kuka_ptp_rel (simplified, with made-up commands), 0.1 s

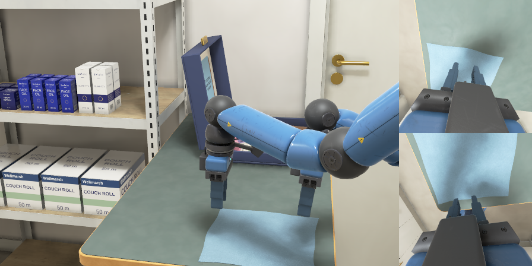R joints -24 -9 126 2 -108 25, 362 -82 96, 12 9 -99, 0 -100 -9, 29. L joints -32 37 62 -1 -98 32, 567 -85 96, 3 0 -100, 0 -100 0, 34. Torso joints 747. Base. Camera 346 1006 661, 22 -92 -33, -97 -23 -2

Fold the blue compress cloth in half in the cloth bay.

R: PTP_REL {A1 -0.05, A2 0.10, A3 -1.38, A4 -0.19, A5 0.45, A6 -0.58}
R: GRIP(49.5)
L: PTP_REL {A1 0.01, A2 0.43, A3 -2.01, A4 0.20, A5 1.25, A6 0.02}
L: GRIP(49.6)
